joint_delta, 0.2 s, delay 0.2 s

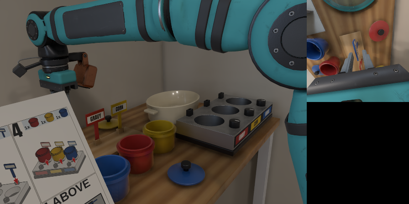R joints 20 12 81 0 87 94, 742 -241 151, 0 1 -100, 92 -40 0, 28. Camera 323 288 380, 27 -91 -31, -96 -27 -4

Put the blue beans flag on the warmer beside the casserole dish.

R498500540495461502500
